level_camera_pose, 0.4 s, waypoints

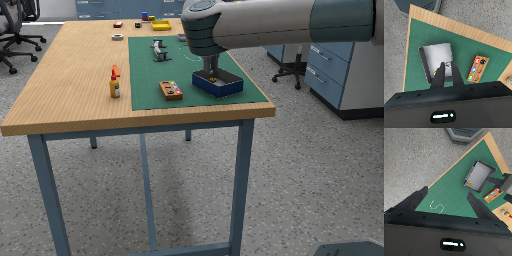R 159 254 1284, 0 100 0, -63 0 -77, 128. L 64 385 1093, 1 100 0, -81 1 -59, 19. Camera 469, 0 49 87, 100 -1 0
R540563571500600500437500423128 L516596523501600500419501441019

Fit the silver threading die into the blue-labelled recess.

L489598519500600500419500441000
